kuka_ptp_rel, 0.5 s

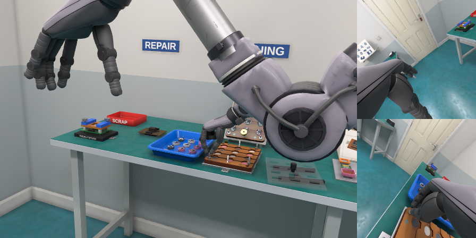R joints 7 7 85 8 -49 -1, 543 -321 55, 11 0 -99, 99 1 11, 2, tips 15 40 124, 21 56 125, 5 57 126, -11 41 60, -27 39 55. L joints 34 -2 107 -2 -103 -1, 579 258 348, 0 0 -100, -100 0 0, 96, tips 15 12 123, 26 -105 124, 5 -106 125, -16 -106 122, -40 -102 103. Torso joints 552. Base. Camera 254 633 421, 38 -89 -25, -91 -41 4

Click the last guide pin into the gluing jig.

R: PTP_REL {A1 -8.41, A2 4.79, A3 10.74, A4 -9.26, A5 -4.05, A6 21.04}
R: GRIP(12.7)
R: SET_thumb({thumb_x 0.1, thumb_y -6.1, thumb_z 1.0})
R: SET_index({index_x 0.1, index_y 5.5, index_z 0.0})
R: SET_middle({middle_x 0.0, middle_y 2.8, middle_z 0.6})
R: SET_ring({ring_x 0.0, ring_y -0.3, ring_z 4.8})
R: SET_little({little_x -0.2, little_y -0.8, little_z 3.7})
